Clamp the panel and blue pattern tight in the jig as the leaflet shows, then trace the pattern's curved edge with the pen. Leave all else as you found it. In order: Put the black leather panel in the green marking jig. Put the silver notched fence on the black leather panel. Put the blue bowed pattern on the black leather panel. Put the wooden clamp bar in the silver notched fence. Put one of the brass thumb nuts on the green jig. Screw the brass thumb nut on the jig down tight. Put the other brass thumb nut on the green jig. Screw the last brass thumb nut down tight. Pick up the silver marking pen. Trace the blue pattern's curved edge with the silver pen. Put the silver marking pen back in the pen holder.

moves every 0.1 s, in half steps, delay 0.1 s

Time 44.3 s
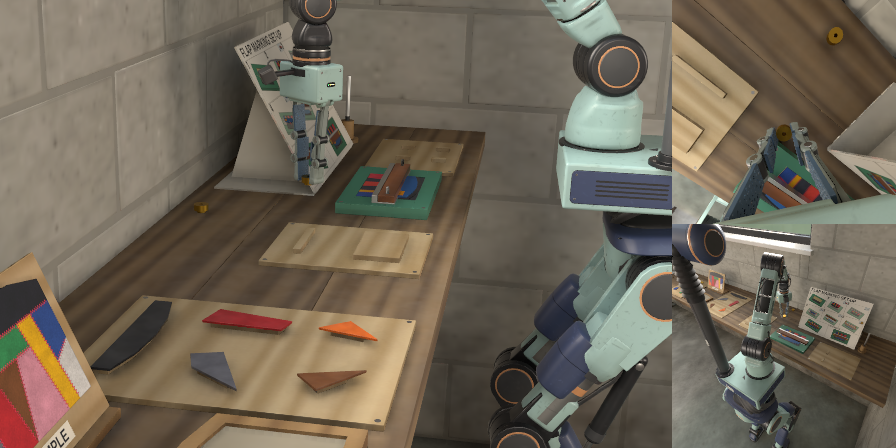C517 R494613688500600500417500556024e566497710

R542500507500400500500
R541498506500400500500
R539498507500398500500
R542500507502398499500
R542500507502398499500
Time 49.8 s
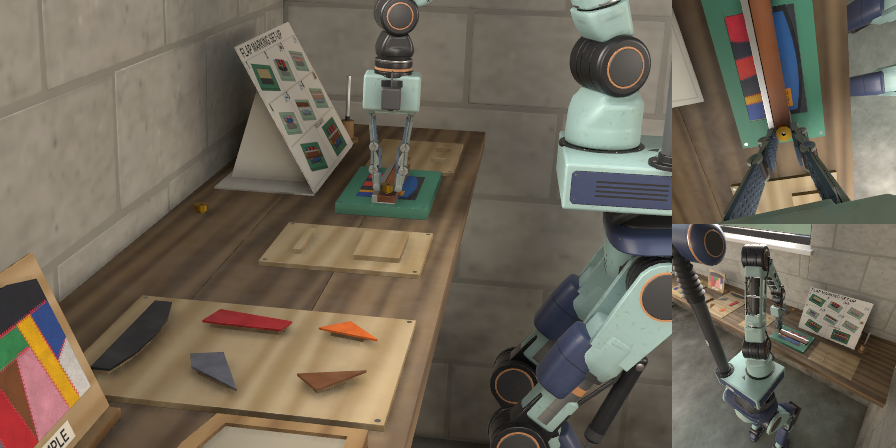C517 R526617693499600500595501470023e588485702

R501502504499612498500
R501502504500602500500e500502490
R501502504502564499500
hold
R501502504500504500500
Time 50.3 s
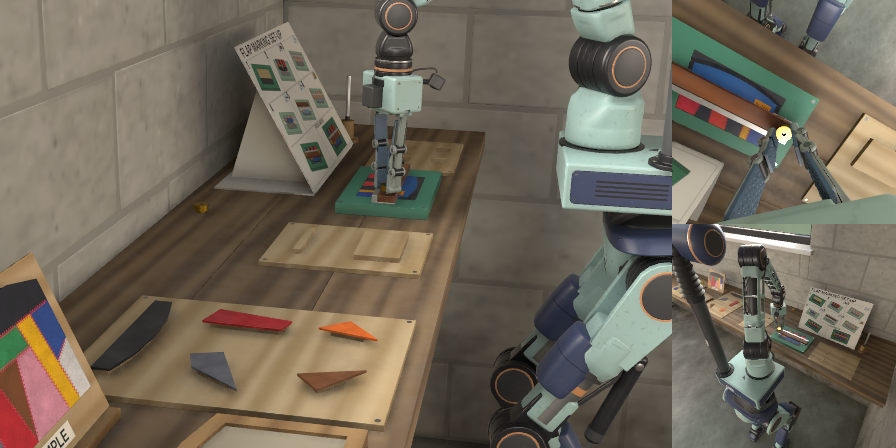C517 R526617693499600500553500415023e588486700

hold
hold
R501502504502500499510
hold
hold
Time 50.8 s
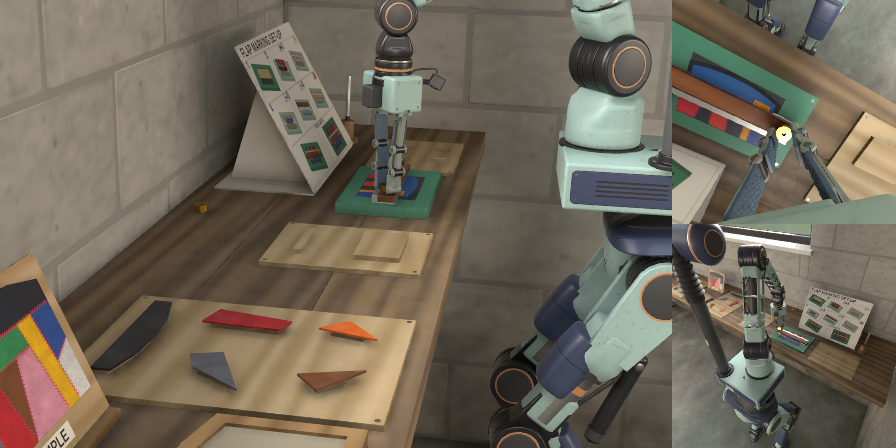C517 R526618694500600500552500415030e588486700

hold
R499498498500490500500
R499500498500452500500
R500500500500412500500
R500500500500394500500
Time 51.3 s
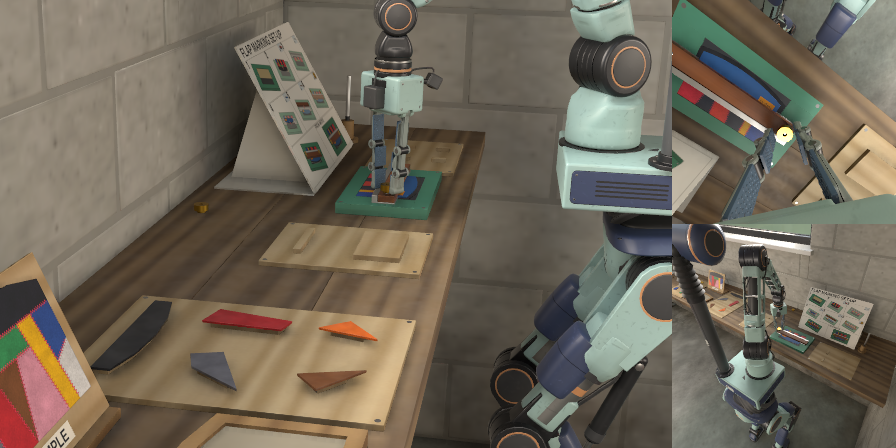C517 R526618694500600500571500430033e588486700

R500500500500390500500
R500500500500390500500
R500500500500388500500
R500498500500390500500
R500500500500390500500
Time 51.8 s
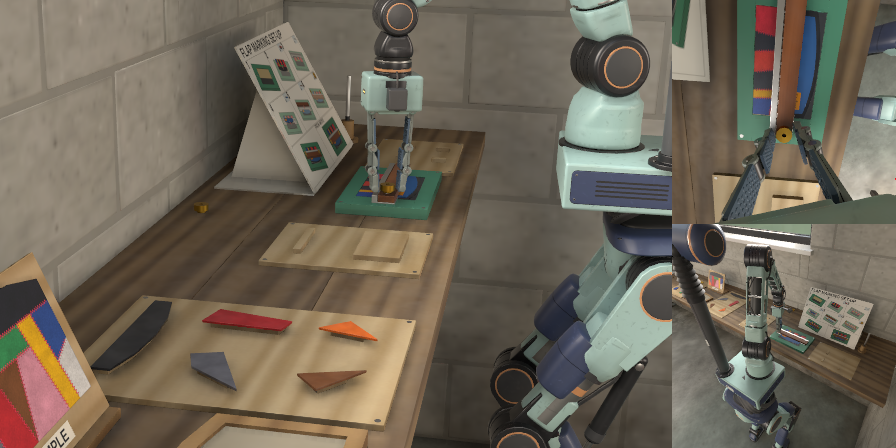C517 R526618694500600500593500537033e587485706

R500500500500390500500
R500500500500388500500
R502500499501392502500
R502500499501392502500
R500500500500392500500
